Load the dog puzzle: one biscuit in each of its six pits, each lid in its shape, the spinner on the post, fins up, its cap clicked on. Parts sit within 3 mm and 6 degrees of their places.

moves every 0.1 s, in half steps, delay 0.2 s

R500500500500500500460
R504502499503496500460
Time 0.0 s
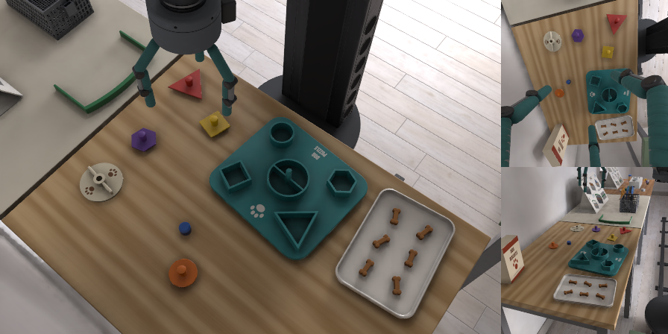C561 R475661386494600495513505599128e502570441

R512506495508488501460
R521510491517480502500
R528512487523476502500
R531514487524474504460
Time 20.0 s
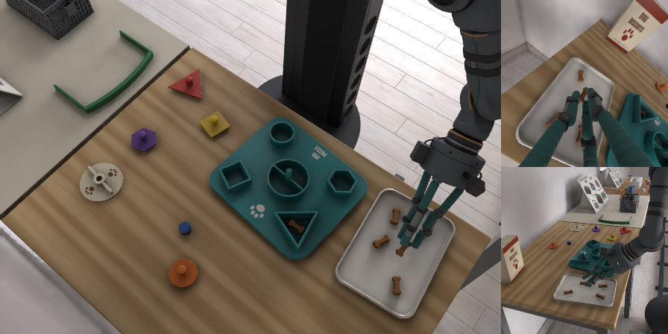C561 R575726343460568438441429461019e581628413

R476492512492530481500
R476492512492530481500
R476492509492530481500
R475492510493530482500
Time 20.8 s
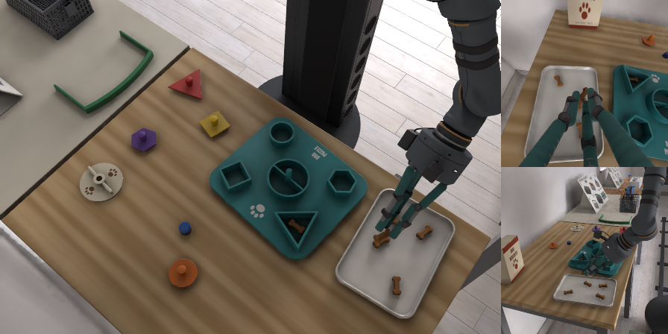C561 R564722348455573449414449503019e573622413

R476494512492532484500
R478496511492532484500
R479496509492530484500
R478496511492530484500
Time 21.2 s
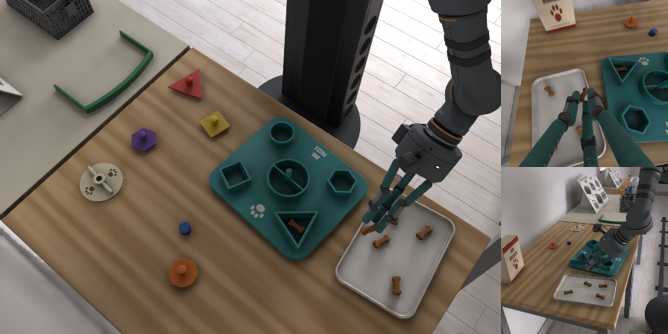C561 R558720351453576455412462527019e568619413

R478496511493532482500
R476496509494532484500
R476498509493532485500
R478498511491532486500
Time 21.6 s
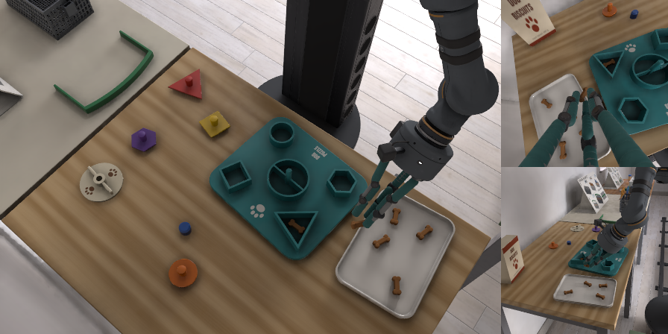C561 R554719353454580462417475550019e563617413

R476496512492532484500
R476496512493532485500
R473498512493532485500
R475498510491532486500
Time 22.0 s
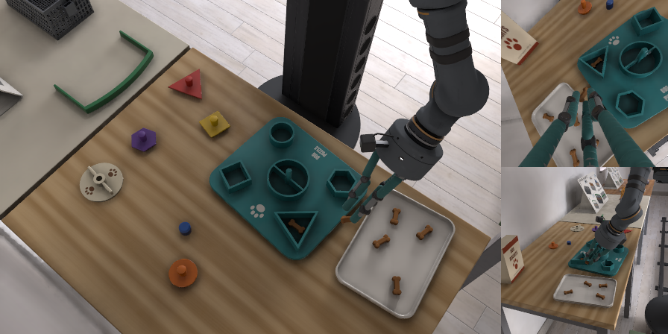C561 R548719355455583468431490572019e557614412

R476498512493532488500
R476498512494534487500e470500501
R476498512494534487500e470494501
R475498513494532487500e472494500
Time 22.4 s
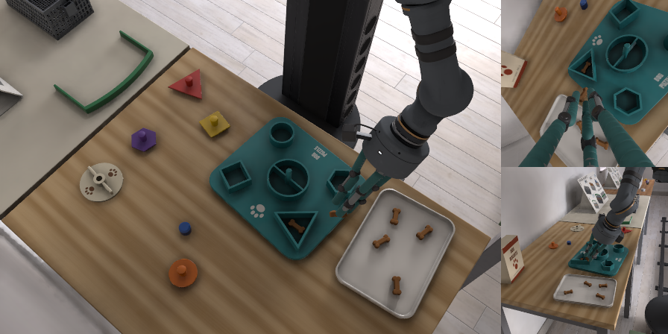C561 R543718358456586473447499585019e553613412

R476498512493534488500
R475496510493534488500
R475496510493534488500
R475498513493534488500
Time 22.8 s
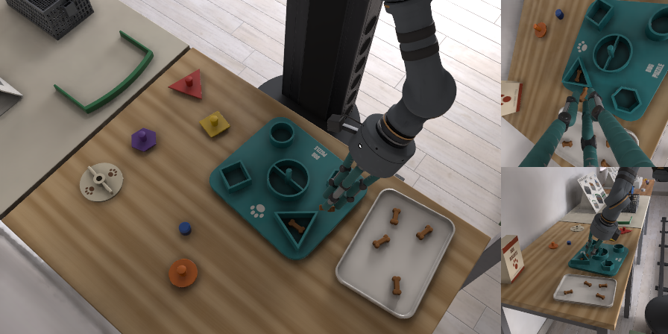C561 R538718360459589480472508596019e547612413

R475498513494534489500
R476498512495534488500
R476498512495534488500
R473498512494534489500
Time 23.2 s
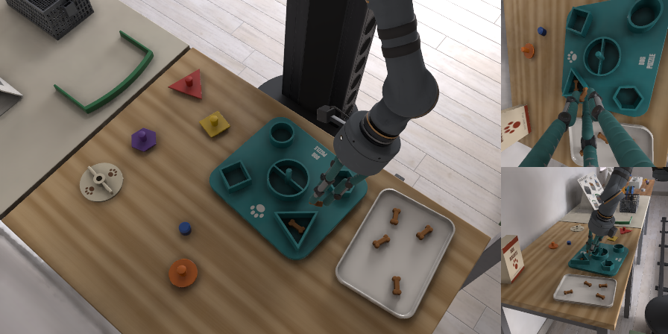C561 R532717363462591485498515599019e541610413

R475498513494534489500
R476498512494534489500
R476498512494534489500
R476498512495534491500
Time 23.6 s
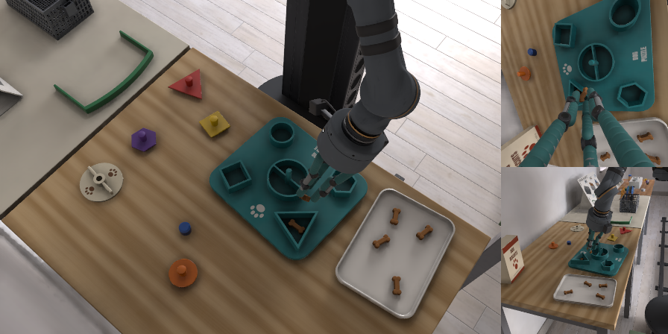C561 R527717366467594490525519595019e534609414

R476496512495534491500
R476496512495536491500
R475498510497536490500
R475500510497534490500
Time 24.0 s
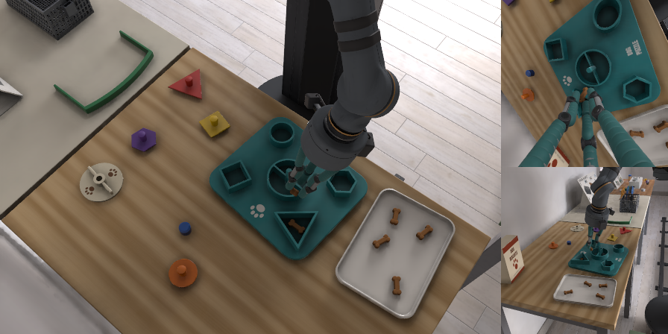C561 R522716368471596494550520584019e528607415

R476500512495534491500
R476500512496536493500
R476500512496536493500
R476500512496534493500
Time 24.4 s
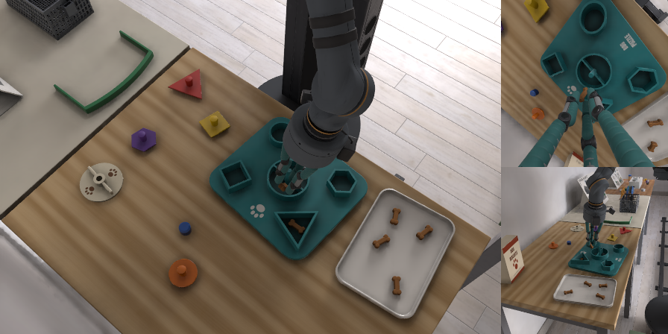C561 R516716371477597498572518567019e521606416

R476500512498534491500
R476500512498536491500
R473500512496536493500
R472502513496536493500
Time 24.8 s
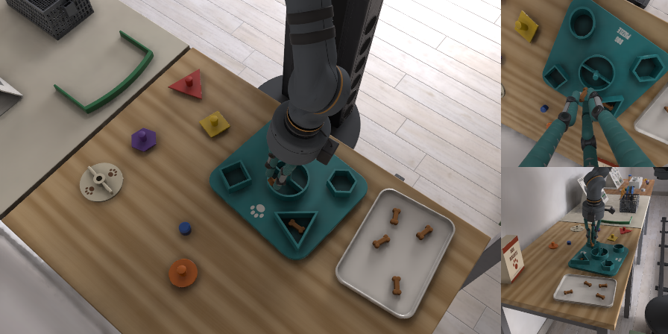C561 R511716373483599501588515545019e515605417

R469502515496536493500e464500517
R469504515496532493500e464504517
R481502508496520495500
R494500502
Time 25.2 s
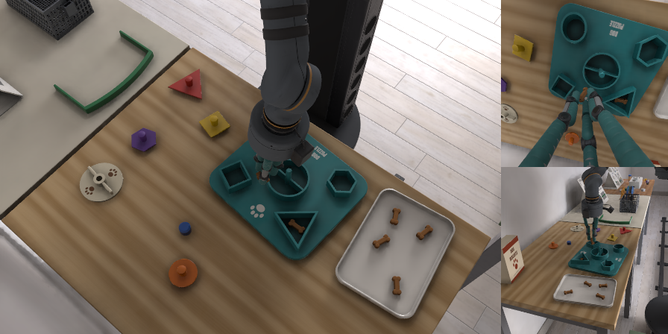C561 R505716376489599502598511519019e508605419

hold
hold
hold
hold
